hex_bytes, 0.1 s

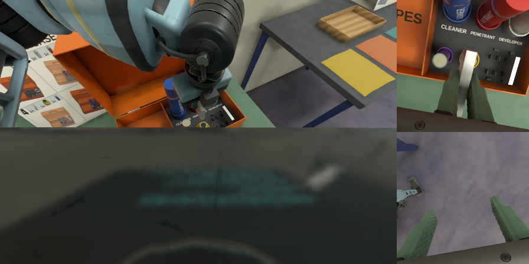R 670 298 -97, 1 100 0, 96 -1 -29, 71. L -3 306 223, -10 98 19, 89 0 45, 12. Base. Head 0 66. Camera 523, 0 91 41, 100 0 0

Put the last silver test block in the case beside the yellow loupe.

8008008008008008005B4800800800800800800EDF80E7D9801800800
